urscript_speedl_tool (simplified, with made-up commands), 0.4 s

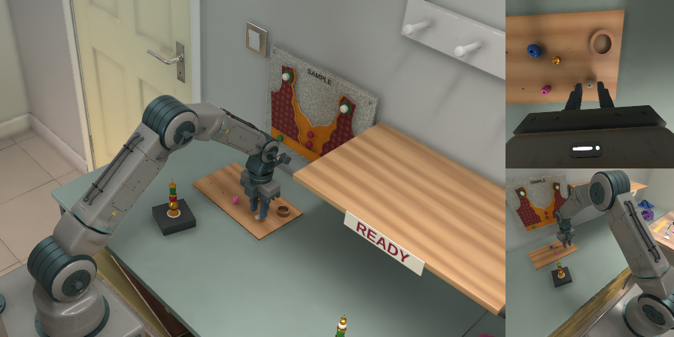R 69 1199 1319, 1 100 0, 69 -1 -72, 28. Base. Camera 2101, 3 62 78, 100 -4 0

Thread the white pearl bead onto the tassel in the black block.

speedl(in_tool([-0.001, 0.000, 0.041, 0.00, 0.00, 0.00]), a=5)
rq_move(189)
set_base([0.000, 0.000, 0.000])
